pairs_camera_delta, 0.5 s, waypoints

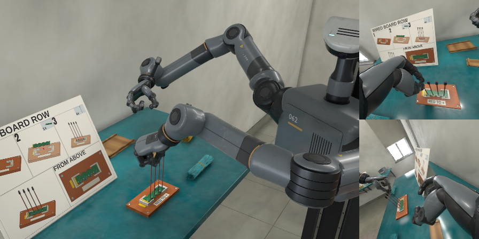R -119 -33 1419, 41 78 -46, -88 22 -41, 19, tips 17 22 108, 26 71 109, 6 44 74, -13 40 67. L -83 125 1166, 2 73 68, 100 5 -8, 0, tips 17 -38 123, 24 -53 125, 6 -45 63, -14 -43 56. Camera 764, 5 -90 -42

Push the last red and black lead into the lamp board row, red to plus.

R: position x=+0 y=+0 z=+0 grip=-1 thumb thumb_x=+0 thumb_y=+0 thumb_z=+0 index index_x=-1 index_y=+0 index_z=+0 middle middle_x=+0 middle_y=+0 middle_z=+0 ring ring_x=+0 ring_y=+0 ring_z=-1 | L: position x=+0 y=-2 z=-1 thumb thumb_x=+2 thumb_y=-7 thumb_z=-2 index index_x=-1 index_y=+7 index_z=-3 ring ring_x=+0 ring_y=+0 ring_z=+0
